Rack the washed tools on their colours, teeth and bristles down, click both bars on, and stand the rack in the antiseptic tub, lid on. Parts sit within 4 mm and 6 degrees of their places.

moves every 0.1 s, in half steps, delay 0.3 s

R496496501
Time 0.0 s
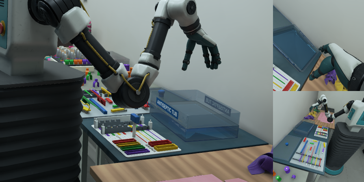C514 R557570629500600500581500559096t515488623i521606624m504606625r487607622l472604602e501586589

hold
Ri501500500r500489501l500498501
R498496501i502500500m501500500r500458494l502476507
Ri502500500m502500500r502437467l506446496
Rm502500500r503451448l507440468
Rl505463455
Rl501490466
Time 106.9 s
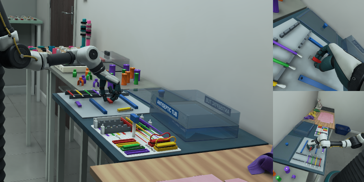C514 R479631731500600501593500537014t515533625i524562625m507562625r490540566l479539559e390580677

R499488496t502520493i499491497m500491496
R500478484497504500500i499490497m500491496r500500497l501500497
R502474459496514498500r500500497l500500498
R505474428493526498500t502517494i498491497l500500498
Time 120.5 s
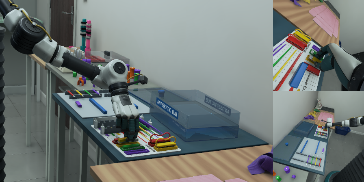C514 R503628605500600500544500410010t514535624i524560625m506560626r490543556l478542551e413552629

R497508503
R497504503
hold
R497496503
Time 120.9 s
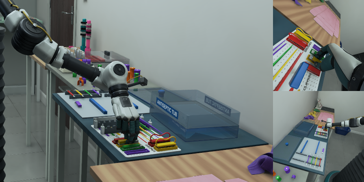C514 R503630605500600500545500411010t514535624i524560625m506560626r490543556l478542551e414554631

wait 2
R496496501t501504499i500498499m500497499
R496498501t500501500i500499500m500499500
Rt500498500i500502500m500502500
R497496503t500497500i500503500m500504500
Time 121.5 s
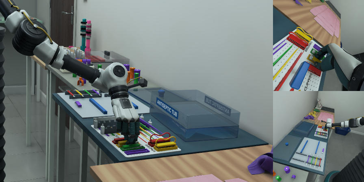C514 R503631605500600500545500411010t514535624i524560625m506560626r490543556l478542551e414554632

R497490503
R498480501i500501500
R497466500r500499501l500499501
R498454501r500498504l500500503
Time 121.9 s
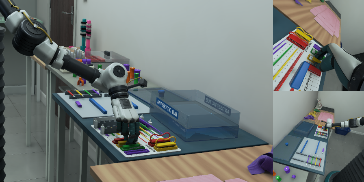C514 R503631605500600500545500411015t514532624i524562625m506562625r490543556l478542551e414554632

R497456503r500499504l500499504
R497466503
Ri500501500r500499505l501497504
Rr500499505l501498503
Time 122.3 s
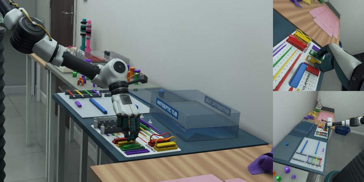C514 R503625605500600500545500411017t514531624i524563625m506563626r490541559l478541553e413549625

Rt501499500l501499503
R497494503r500500502
R497494503
Rl500500501
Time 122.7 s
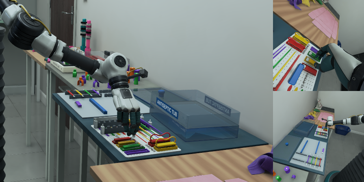C514 R503622605500600500545500411017t514531624i524563625m506563626r490540564l479539558e413548624

hold
B499500500
B491503503
B477507508
B461510513
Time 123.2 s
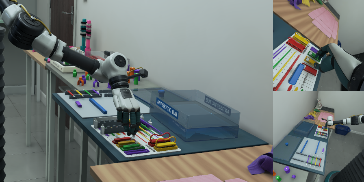C514 R503622605500600500545500411018t515530624i524564625m506563626r490540566l479539560e413548624

B451512516
B448514516
B453513515
B465509511
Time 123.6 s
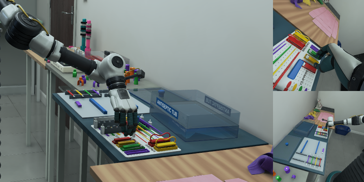C514 R496623605499600500547500412018t515530624i524564625m506563626r490540566l479539560e403547618

B482504506
R511504509498500501500
hold
hold
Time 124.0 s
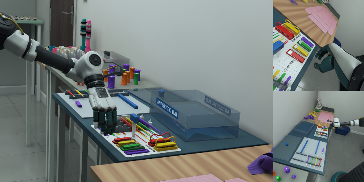C514 R482621599500600500550500414018t515530624i524564625m506563626r490540566l479539560e393548614

hold
hold
hold
hold
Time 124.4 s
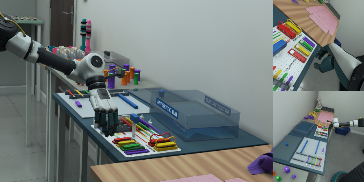C514 R485623602499600500550500414018t515530624i524564625m506563626r490540566l479539560e393548615

hold
hold
R497492515500496500500t500501500m500499499
R493486532500492500500t500506499i500498500m500497499r500500499l500500499
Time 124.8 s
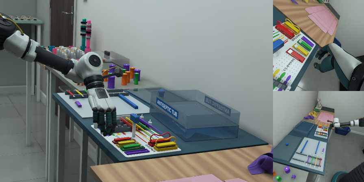C514 R483622600500600500551500414018t515530624i524564625m506563626r490540566l479539560e393548613

R489484556500486500500t500501500m500499500r499500500l500501500
R487486581498480501500t500504499m500498500
R485488609500472503500t500498500m500500501r500500501
R483490632501468502500l501500500
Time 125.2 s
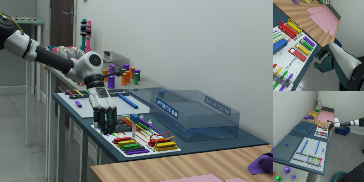C514 R483621604500600500554500416014t515533624i524563625m506562625r490540566l479539559e392547612

R482490640501464502500m500501500
R480494642500464500500
R482494643500462500500
R482496643501464502500
